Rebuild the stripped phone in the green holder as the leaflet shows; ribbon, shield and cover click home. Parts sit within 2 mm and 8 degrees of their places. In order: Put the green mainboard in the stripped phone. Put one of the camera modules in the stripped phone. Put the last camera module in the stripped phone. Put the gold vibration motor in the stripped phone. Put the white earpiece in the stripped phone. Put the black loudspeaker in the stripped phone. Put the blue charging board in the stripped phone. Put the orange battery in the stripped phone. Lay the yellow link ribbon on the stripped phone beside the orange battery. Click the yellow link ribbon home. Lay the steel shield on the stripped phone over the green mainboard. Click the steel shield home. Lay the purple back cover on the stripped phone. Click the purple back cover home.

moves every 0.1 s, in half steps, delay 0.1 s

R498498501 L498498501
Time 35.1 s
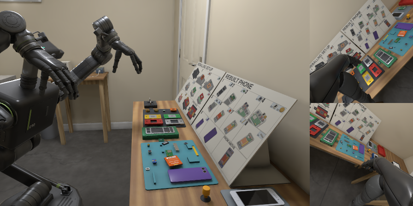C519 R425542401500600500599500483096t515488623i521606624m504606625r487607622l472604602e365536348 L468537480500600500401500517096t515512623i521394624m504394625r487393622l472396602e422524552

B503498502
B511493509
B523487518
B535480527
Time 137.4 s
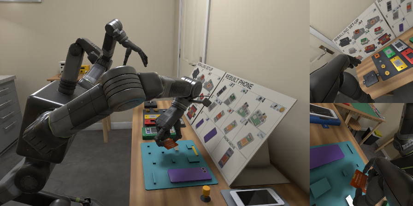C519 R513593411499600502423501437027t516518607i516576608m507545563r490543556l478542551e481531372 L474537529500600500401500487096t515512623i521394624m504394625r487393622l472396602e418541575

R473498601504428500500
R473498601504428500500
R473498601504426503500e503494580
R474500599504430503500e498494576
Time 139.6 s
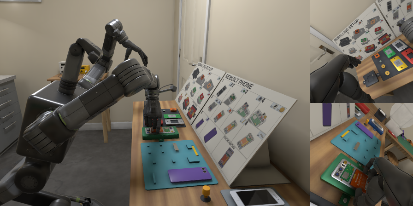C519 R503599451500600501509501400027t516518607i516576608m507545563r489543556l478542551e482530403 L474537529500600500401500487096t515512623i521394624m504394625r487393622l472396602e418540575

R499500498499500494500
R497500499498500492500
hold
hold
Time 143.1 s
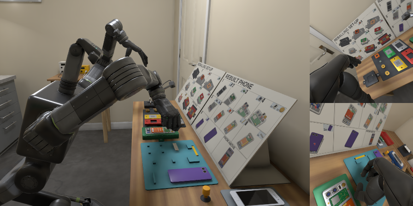C519 R519592436500600499568499426007t518531607i518562608m507544574r490540566l478539559e480527383 L474537529500600500401500487096t515512623i521394624m504394625r487393622l472396602e418541575

R565498431498416496500t500501500i500499500e475528379
R565498431499416498500t501510497i501493497m500500498r500500499l501500499e471540379
R563502431501416497500t500501500i499502500m501500500r501500500l501500501e469554385
R552520442501428497500t500500501i499503501m500500501
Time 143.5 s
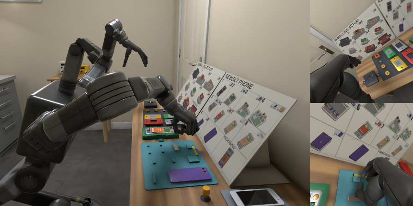C519 R533592422502600499597498477000t518535605i519557606m506544573r490540566l479539559e476533359 L474537529500600500401500487096t515512623i521394624m504394625r487393622l472396602e418540575

R541538455501448497500r500500501l500500501
R523542476501470497500t500499501
R509536491
R497520499500496500500
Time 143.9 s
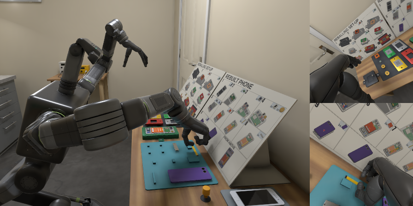C519 R540599415504600500600496509005t518533607i518562608m506544575r490540566l479539560e473543345 L474537529500600500401500487096t515512623i521394624m504394625r487393622l472396602e418541575

R497506499500500500500
hold
hold
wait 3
R498498501
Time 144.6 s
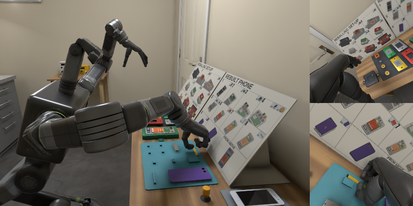C519 R540601415504600500600496509005t518533607i518562608m506544575r490540566l479539560e473544344 L474537529500600500401500487096t515512623i521394624m504394625r487393622l472396602e418541575

hold
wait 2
R497500499
R497506499500498500500
R496510500
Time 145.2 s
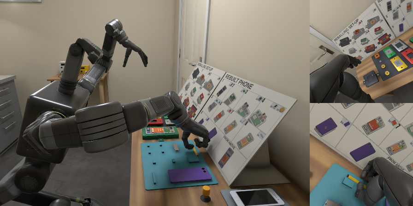C519 R540601415504600500600496509005t518533607i518562608m506544575r490540566l479539560e473544344 L474537529500600500401500487096t515512623i521394624m504394625r487393622l472396602e418541575

R497510499
R497508499
R499506498
R499506498
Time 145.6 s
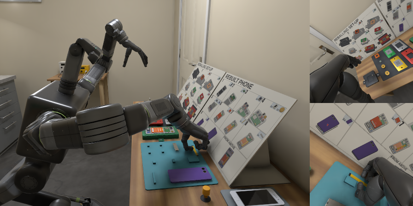C519 R540604415503600500599497510005t518533607i518562608m506544575r490540566l479539560e474545344 L474537529500600500401500487096t515512623i521394624m504394625r487393622l472396602e418541575

R499504498
R497504499
R497504499
Rt500499500
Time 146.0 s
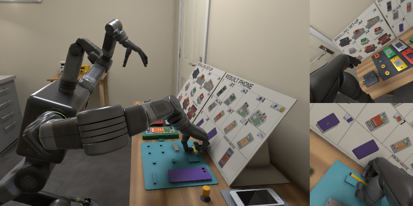C519 R540605415504600500599496510005t518533606i518562608m506544575r490540566l479539560e474546344 L474537529500600500401500487096t515512623i521394624m504394625r487393622l472396602e418541575

R499506498
hold
R499498498t500499501
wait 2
Rt500499501
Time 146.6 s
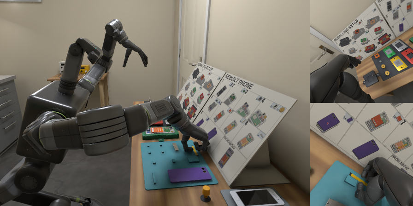C519 R540605415503600500599497510006t518532606i518562608m506544575r490540566l479539560e474546344 L474537529500600500401500487096t515512623i521394624m504394625r487393622l472396602e418541575

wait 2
Rt500501501i500498500
R497500499t500504500i501495500
R497502499
Rt500504500i501495500
